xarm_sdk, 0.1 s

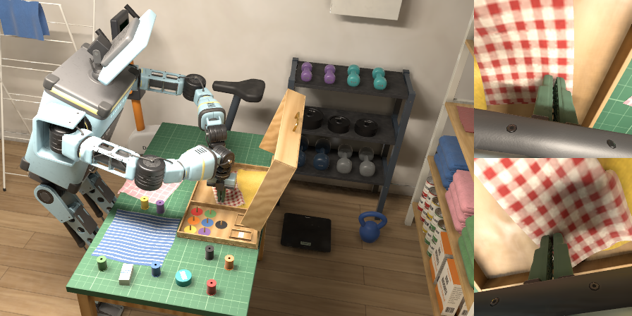R 589 -86 24, 0 1 -100, 100 0 0, 4. L 537 71 24, 1 1 -100, -100 -1 -1, 4. Base. Camera 851 -1571 1280, -11 81 -57, 98 17 4
right.set_servo_cartesian([589.4, -85.7, 23.5, 180.0, -0.7, 89.7])
right.set_gripper_position(30)
left.set_servo_cartesian([537.2, 70.6, 23.6, -179.6, 0.5, -89.7])
left.set_gripper_position(29)
base.move(0.0, 0.0, 0.0)

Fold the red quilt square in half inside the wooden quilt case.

right.set_servo_cartesian([580.1, -84.0, 20.5, 179.9, -0.7, 91.8])
right.set_gripper_position(54)
left.set_servo_cartesian([534.8, 75.1, 21.5, -179.6, 0.5, -87.9])
left.set_gripper_position(54)
base.move(-0.1, 0.0, 0.0)
